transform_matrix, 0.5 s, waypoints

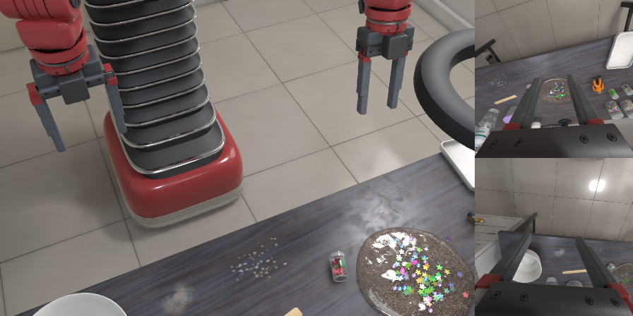R 667 -252 248, 0 0 -100, 0 100 0, 80. L 740 223 190, 28 -5 -96, 15 99 -1, 47. Camera 1181 -241 750, -59 26 -77, 40 91 0
right matrix: -1.000 0.000 -0.003 0.667 0.000 1.000 -0.001 -0.252 0.003 -0.001 -1.000 0.248; gripper: 0.080
left matrix: -0.947 0.151 0.284 0.740 0.143 0.988 -0.050 0.223 -0.288 -0.007 -0.958 0.190; gripper: 0.047

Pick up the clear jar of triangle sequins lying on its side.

right matrix: -1.000 0.001 -0.001 0.666 0.001 1.000 -0.001 -0.252 0.001 -0.001 -1.000 0.238
left matrix: -0.546 0.370 0.751 0.886 0.217 0.929 -0.300 0.078 -0.809 -0.001 -0.587 0.188
